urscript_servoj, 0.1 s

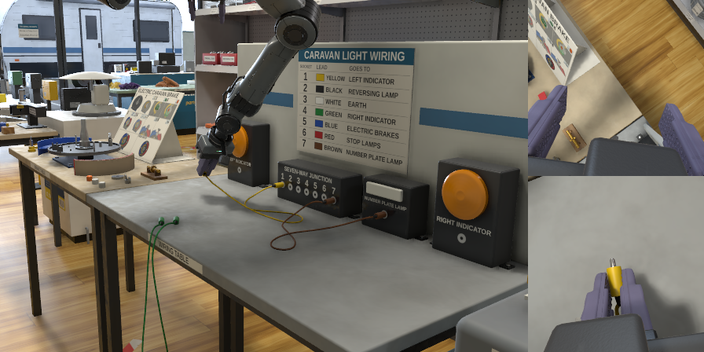R joints 44 33 -102 82 -10 -11 62, 412 -46 882, 26 55 -79, 84 -54 -11, 13. L joints 65 -3 -24 52 5 -92 27, 777 151 1337, 46 22 -86, 28 -96 -10, 94. Torso joints 669. Base. Camera -988 -899 1229, 88 41 -22, 43 -90 1
servoj([0.7641, 0.5726, -1.7747, 1.4274, -0.1820, -0.1948, 1.0755]) # right
rq_move(218) # right
servoj([1.1407, -0.0488, -0.4144, 0.9031, 0.0864, -1.6056, 0.4711]) # left
rq_move(0) # left
set_torso([0.669])
set_base([0.000, 0.000, 0.0000])

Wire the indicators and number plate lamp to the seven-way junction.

servoj([0.7161, 0.5821, -1.7148, 1.4378, -0.1266, -0.2490, 1.1560]) # right
rq_move(254) # right
servoj([1.1405, -0.0487, -0.4152, 0.9033, 0.0866, -1.6056, 0.4714]) # left
